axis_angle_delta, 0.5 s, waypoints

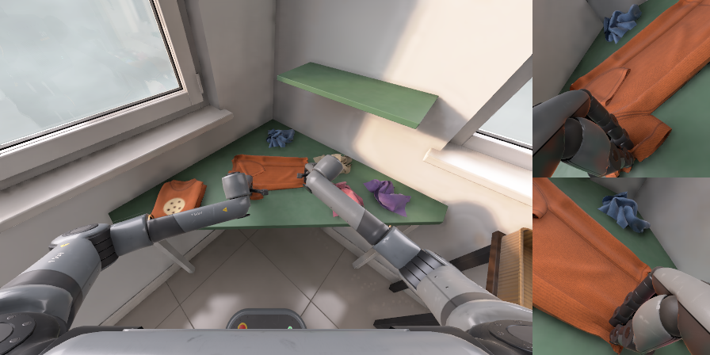R 637 -184 798, 0 1 -100, 100 0 0, 0, tips 16 39 124, 24 53 126, 6 53 125, -13 47 121. L 567 76 799, 0 0 -100, -100 0 0, 0, tips 16 -38 124, 24 -51 125, 6 -51 126, -13 -47 121. Base. Head 0 49. Camera 127 0 1407, 66 0 -75, 0 -100 0

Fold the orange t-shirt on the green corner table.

right position: 0.2 -0.1 1.1; rotation: -0.70 0.71 0.00 0.7; thumb: 0.5 3.1 -1.5; index: -0.2 -2.0 -0.9; middle: 0.0 -0.8 -0.4; ring: -0.1 0.1 0.0
left position: 1.5 0.0 3.6; thumb: 0.5 -3.2 -1.5; index: -0.1 1.7 -0.8; middle: 0.0 1.1 -0.6; ring: 0.0 0.0 0.0
base: 0.0 0.0 0.0
